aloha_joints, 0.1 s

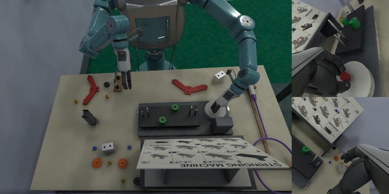R joints 84 18 -43 103 41 -115 51, 556 -110 318, 0 0 -100, 100 0 0, 96, tips 15 -12 123, 21 106 124, 4 106 125. L joints 76 49 -67 63 101 -57 -47, 625 326 92, 2 -3 -100, -64 76 -3, 25, tips 15 -27 124, 24 -68 125, 7 -67 125. Torso joints 249. Base. Camera 1018 24 972, -47 -8 -88, 0 100 -9
[1.326, 0.850, -1.168, 1.100, 1.771, -1.003, -0.823, 0.26, 0.015, -0.027, 0.124, 0.024, -0.068, 0.125, 0.007, -0.067, 0.125, 1.471, 0.321, -0.757, 1.798, 0.723, -2.015, 0.897, 1.00, 0.015, -0.012, 0.123, 0.021, 0.106, 0.124, 0.004, 0.106, 0.125, 0.249, 0.000, 0.000, 0.000]

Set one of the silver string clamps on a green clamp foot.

[1.325, 0.849, -1.169, 1.100, 1.771, -1.003, -0.823, 0.30, 0.015, -0.025, 0.124, 0.024, -0.068, 0.125, 0.007, -0.069, 0.125, 1.471, 0.322, -0.757, 1.798, 0.723, -2.015, 0.897, 1.00, 0.015, -0.012, 0.123, 0.021, 0.106, 0.124, 0.004, 0.106, 0.125, 0.249, 0.000, 0.000, 0.000]
